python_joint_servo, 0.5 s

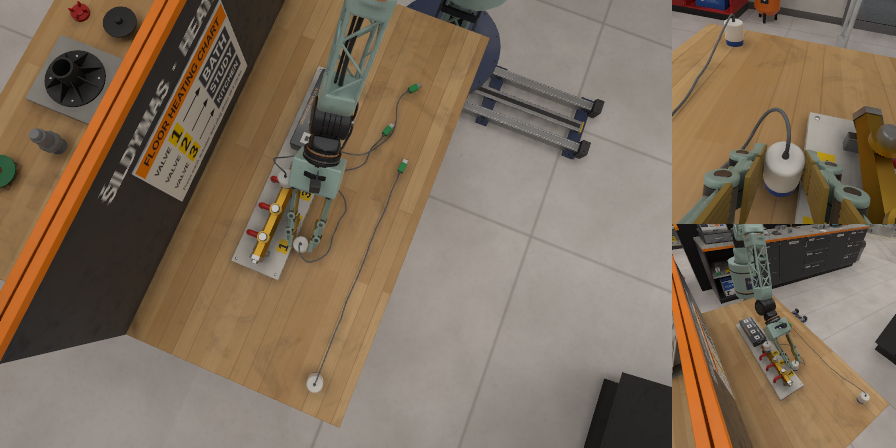R joints 14 61 95 149 29 15, 1084 -175 48, 76 6 -64, 9 -100 1, 41. Torso joints 155. Camera 1163 -46 1119, -14 -6 -99, -38 93 0
arm.servo_j([0.243, 1.066, 1.664, 2.600, 0.498, 0.265])
arm.gripper.move(0.041)
torso.move(0.155)

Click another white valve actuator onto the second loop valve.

arm.servo_j([0.245, 1.032, 1.675, 2.574, 0.480, 0.292])
arm.gripper.move(0.029)
